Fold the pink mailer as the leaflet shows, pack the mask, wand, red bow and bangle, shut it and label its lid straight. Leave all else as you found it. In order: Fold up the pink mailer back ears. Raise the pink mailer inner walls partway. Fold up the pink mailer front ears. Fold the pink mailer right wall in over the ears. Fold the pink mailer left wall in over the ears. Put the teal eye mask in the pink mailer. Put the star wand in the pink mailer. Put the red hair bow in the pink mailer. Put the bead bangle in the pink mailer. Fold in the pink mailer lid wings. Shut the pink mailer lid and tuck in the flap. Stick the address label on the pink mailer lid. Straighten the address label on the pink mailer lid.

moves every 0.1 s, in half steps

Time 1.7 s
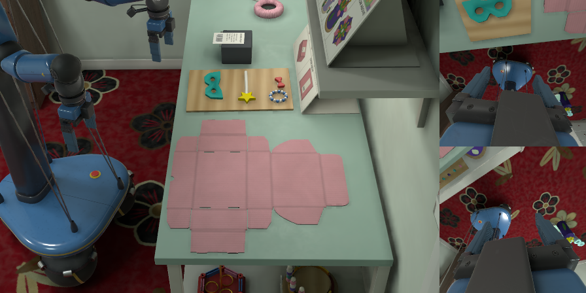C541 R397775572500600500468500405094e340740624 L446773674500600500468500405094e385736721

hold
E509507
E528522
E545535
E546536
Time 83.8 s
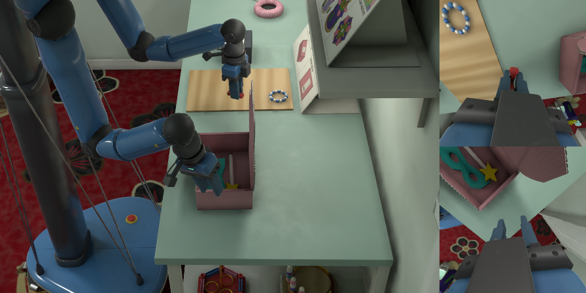C541 R487783526530595508583478448034e411767560 L503795640504600499461501408015e431762667

L438494404494458496500
L452494398494466500500
L467498392498476504500
L481500388500484506500
L487500384502488508500
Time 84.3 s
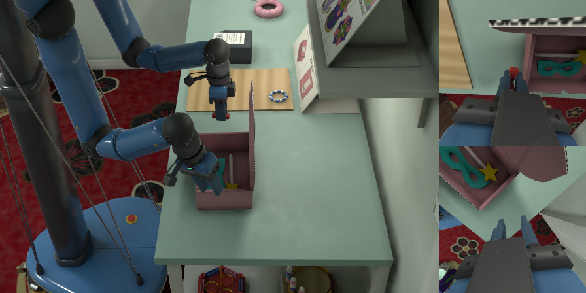C541 R487783526530595508583478448034e411767560 L493795612502600499485499401015e428761657

L489500386502490506500
L487498388500490504500
L487498388500490502500
L487498386498490500500
L487502390498490498500
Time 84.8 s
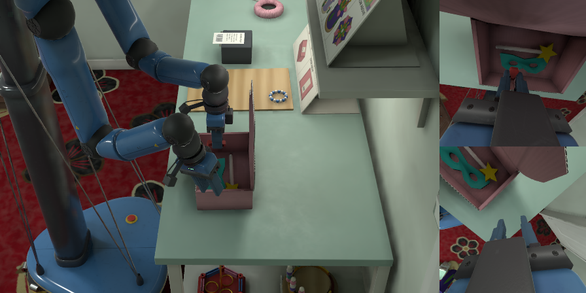C541 R487783526530595508583478448034e411767560 L489795581500600500495500400015e435751639

L490528402498490498500
L494556422498492500500
L496572458
L500574486
L500564500
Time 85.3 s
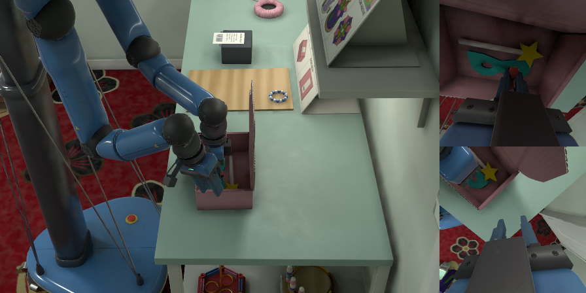C541 R487783526530595508583478448034e411767560 L488811567499600500499500400015e437743628

L500546502
L500524502
L500506500
hold
hold
L500500500500500500540
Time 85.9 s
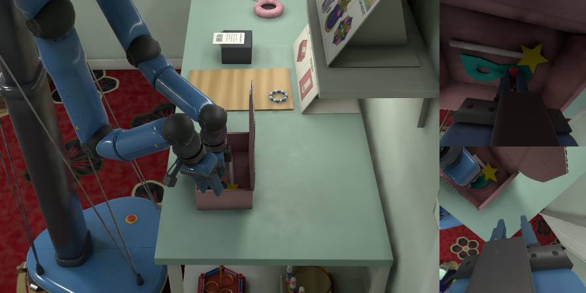C541 R487783526530595508583478448034e411767560 L488816567500600500499500400015e438743628

L500500500500500500540
L500498500500500500540
L500498500500500500540
L500500500500500500540
L500500500500500500540
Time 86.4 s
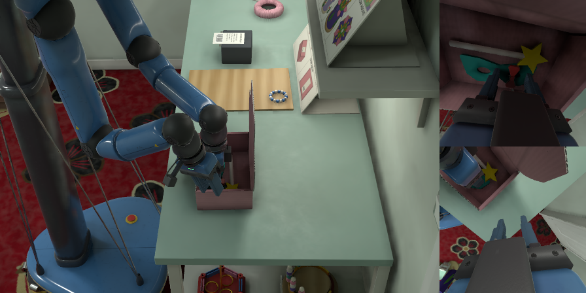C541 R487783526530595508583478448034e411767560 L488816567500600500499500400055e438742628

L500498500500500500534
hold
hold
hold
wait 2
L500496500
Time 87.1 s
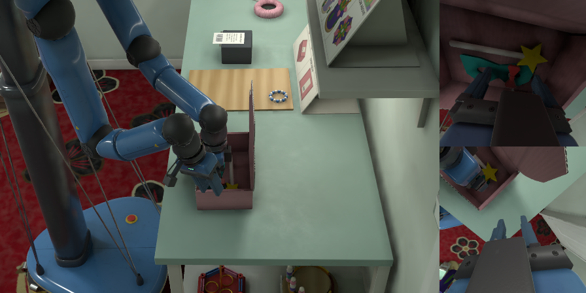C541 R487783526530595508583478448034e411767560 L488815567500600500499500400089e438742628

L500472500
L500444502
L500418510
L500406524
L504430562
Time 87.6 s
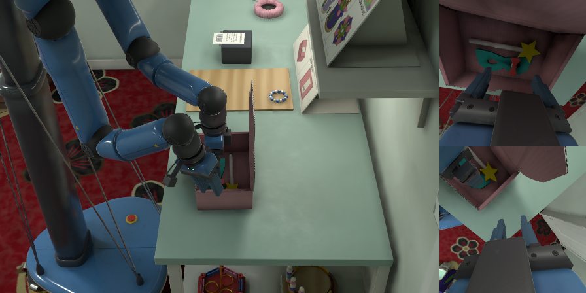C541 R487783526530595508583478448034e411767560 L488799569500600499499499400089e437745631

L510464600
L513490620
L513500624
L511504624502500500500
L511506624500500498500
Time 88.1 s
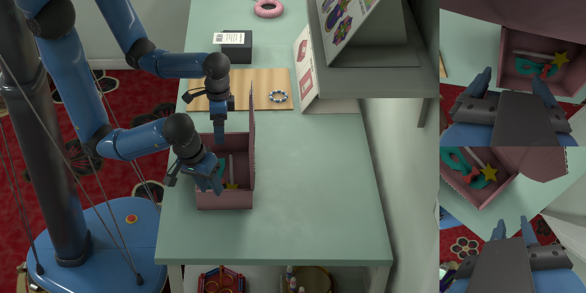C541 R487783527530595508583478448034e411767560 L491794600500600499499499400089e432757649

L513506622498500496500
L515504622498500494500
L527506620
L543508614504500500500
L566510600506500504500
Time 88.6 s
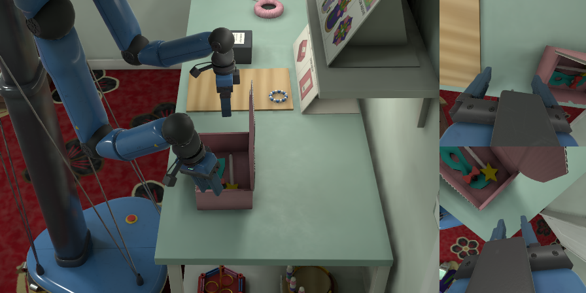C541 R486783527530595508583478448034e411767560 L498795632503600497499497400089e427763664

L586510588506500506500
L594510580504500506500
L594510580
L592510580
L592510580
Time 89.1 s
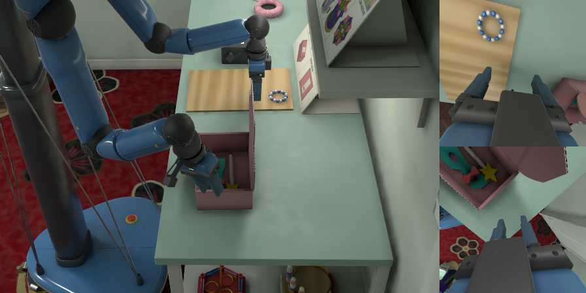C541 R487783526530595508583478448034e411767560 L523798654499600500499500400089e446754669

L588510576
L578516568
L554532546
L530542524
L512528508
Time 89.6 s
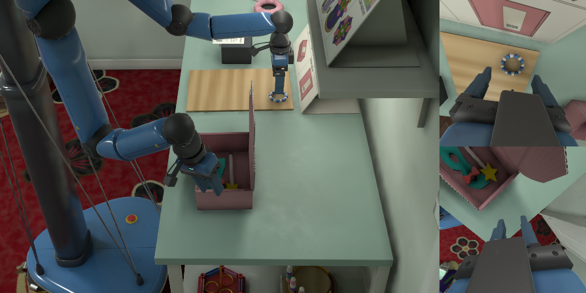C541 R487783526530595508583478448034e411767560 L540806669499600500499500400089e461743674

L502508502
L500500500
hold
L500502500
L500516500
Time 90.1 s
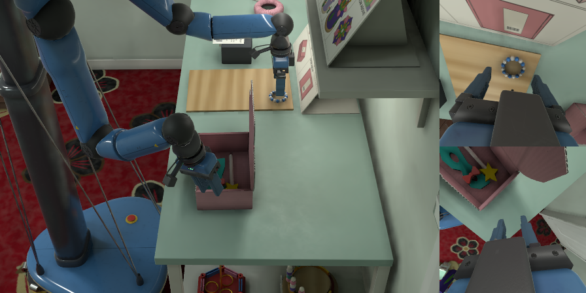C541 R487783526530595508583478448034e411767560 L541807669500600500499500400089e461742674

L500530500
L500534500
L500532498
L500530498
L500526500
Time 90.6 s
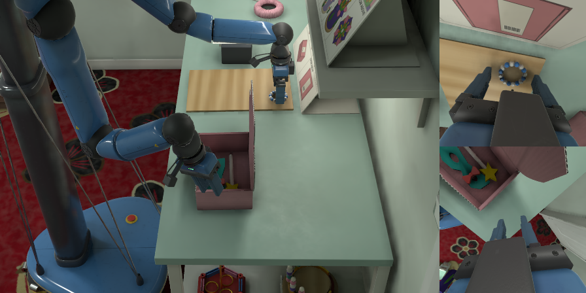C541 R487783526530595508583478448034e411767560 L541816669500600500499500400089e463741674

L500516500
hold
hold
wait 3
L500500500500500500460
L500500500500500500460
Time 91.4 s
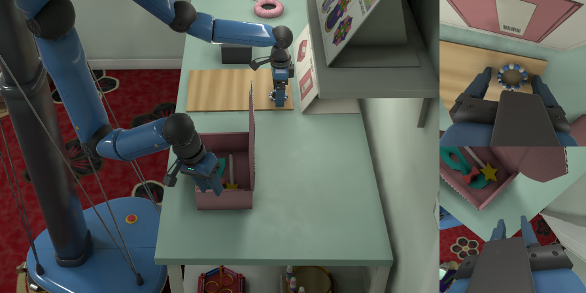C541 R487783526530595508583478448034e411767560 L541818669500600500499500400089e464740673

L500498500500500500460
L498498500500500500460
L498500500500500500460
L500500500500500500490
L500500500500500500490
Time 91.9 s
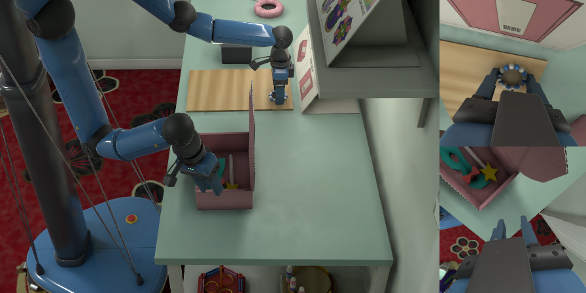C541 R487783526530595508583478448034e411767560 L541818669500600500499500400063e463740673

L500500500500500500490
hold
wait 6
L500470500
L498438498
L484420488
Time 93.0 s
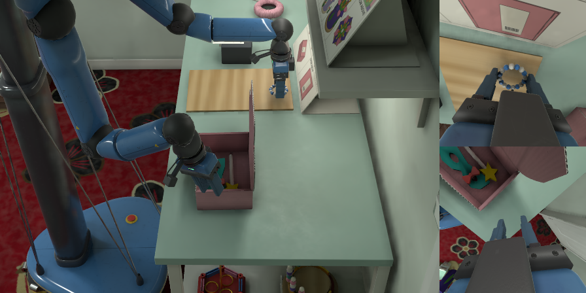C541 R487783526530595508583478448034e411767560 L541809668500600500499500400063e462742674

L466420474500500500500
L444442454
L428472440500500500500
L420486432
L418490432500500500500
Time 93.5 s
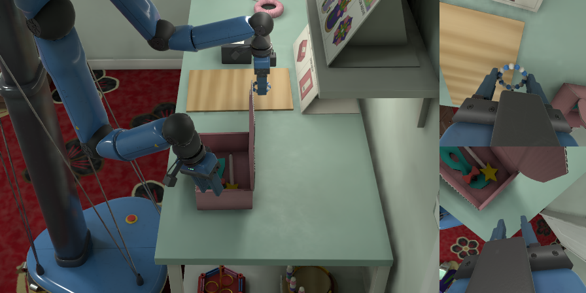C541 R487783526530595508583478448034e411767560 L523797654502600500499500400063e447754669

L418492432
L416492432498500500500
L418492430498500498500
L420492430498500496500
L430492422498500496500
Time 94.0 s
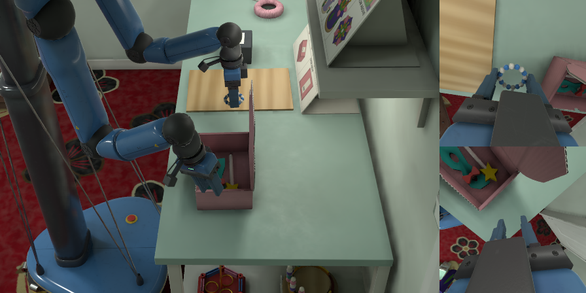C541 R487783526530595508583478448034e411767560 L503795637505600499499499400063e430762665

L442494412498500498500
L464496402500500502500
L483498396502500504500
L493500394500500504500
L495500394
